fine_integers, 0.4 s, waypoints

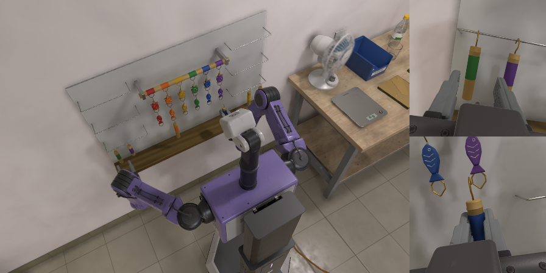R 573 -188 195, 97 -2 26, -2 -100 0, 21. L 582 411 124, 96 -2 26, -2 -100 0, 51. Base. Camera -372 308 1445, 55 -21 -81, -47 -88 -9
57280,-18754,19489,19069,-171,24809,2064,58202,41089,12368,18989,-176,24836,5070,0,0,0

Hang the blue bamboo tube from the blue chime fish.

57312,-18894,19575,19133,-110,24795,1583,58224,41983,12168,19046,-237,24770,5070,0,0,-2
